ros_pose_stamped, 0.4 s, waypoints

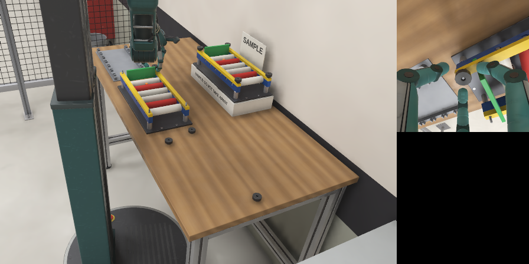R 157 462 89, 0 0 -100, -68 -73 0, 51, tips 0 -34 152, 29 17 153, -29 17 152. Base. Camera 16 -981 756, 20 80 -57, 98 -19 7
pose: {position: {x: 0.1572, y: 0.4624, z: 0.0889}, orientation: {x: 0.931, y: -0.366, z: 0.002, w: 0.000}}
gripper: {position: 0.0513}
thumb: {thumb_x: 0.0000, thumb_y: -0.0340, thumb_z: 0.1525}
index: {index_x: 0.0294, index_y: 0.0170, index_z: 0.1528}
middle: {middle_x: -0.0293, middle_y: 0.0169, middle_z: 0.1522}
base: {forward: 0.0000, left: 0.0000, turn_left: 0.000}

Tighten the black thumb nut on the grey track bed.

pose: {position: {x: 0.1578, y: 0.4628, z: 0.0887}, orientation: {x: 0.987, y: -0.160, z: 0.003, w: 0.001}}
gripper: {position: 0.0373}
thumb: {thumb_x: 0.0000, thumb_y: -0.0255, thumb_z: 0.1525}
index: {index_x: 0.0215, index_y: 0.0123, index_z: 0.1528}
middle: {middle_x: -0.0231, middle_y: 0.0137, middle_z: 0.1523}
base: {forward: 0.0001, left: 0.0000, turn_left: 0.000}
